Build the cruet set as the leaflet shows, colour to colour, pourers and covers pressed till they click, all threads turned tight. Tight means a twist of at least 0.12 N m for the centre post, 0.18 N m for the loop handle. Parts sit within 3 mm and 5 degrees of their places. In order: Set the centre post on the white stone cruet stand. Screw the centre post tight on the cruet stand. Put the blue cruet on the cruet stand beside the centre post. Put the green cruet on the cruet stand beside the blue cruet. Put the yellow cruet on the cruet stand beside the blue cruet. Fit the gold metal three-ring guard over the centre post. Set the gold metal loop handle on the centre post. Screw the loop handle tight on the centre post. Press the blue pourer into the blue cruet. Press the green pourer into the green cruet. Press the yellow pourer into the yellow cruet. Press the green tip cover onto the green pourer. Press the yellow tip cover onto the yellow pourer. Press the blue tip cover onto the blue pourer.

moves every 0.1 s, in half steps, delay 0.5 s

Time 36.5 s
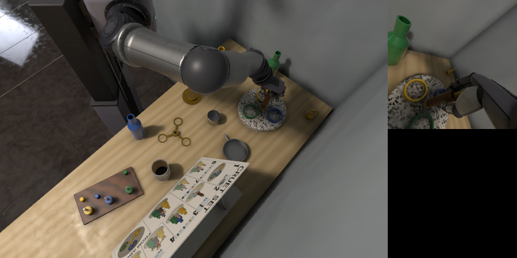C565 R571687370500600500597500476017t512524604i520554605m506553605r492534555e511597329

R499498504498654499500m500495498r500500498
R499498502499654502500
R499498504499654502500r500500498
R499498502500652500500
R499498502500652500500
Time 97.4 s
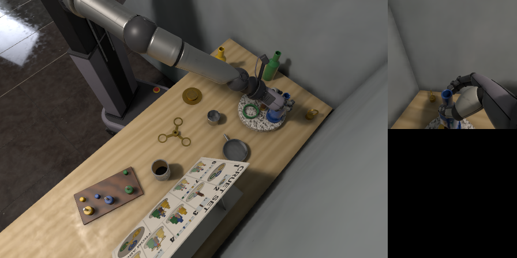C565 R579677360565563543556500417034t512516604i520563605m505562606r492534555e469619371

R486480582500486500500t500499500e479492483
R494502607500484500500t500498500i500501500m500502500e490516488
R499520621500482500500e503528497
R502526629500482500500t500498500i500502500e511534504
R503532634500480500500e517538511
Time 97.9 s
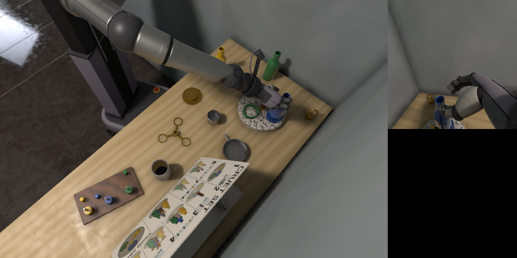C565 R573667360563563545558500419036t512515604i520564605m505563606r492534555e463610366

R505534634500480500500t500498500i500502500m500501500e527542519
R511538624500482500500
R518540610500484500500
R520538582
R519530558500492500500
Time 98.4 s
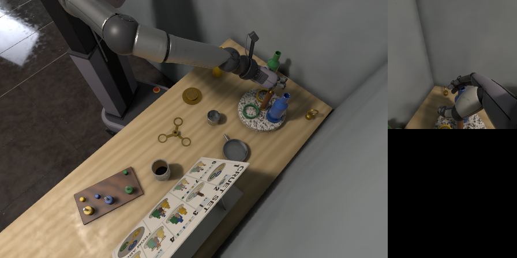C565 R572669381558563552567500426039t512513604i520565605m505565606r492534555e463615366

R513518533
R506508517
hold
hold
hold
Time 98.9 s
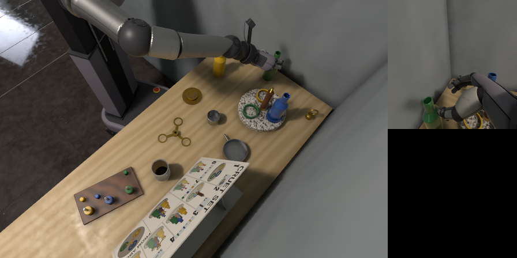C565 R575677403552563558575500433042t512512604i520566605m505566606r492534555e470622372

R507508509t500501500
R517518517t500503500i500497500m500497500
R522524526t501505500i500498500m500497499
R524526528t500503500i500497500m500496500
R520524527t500503500m500498500
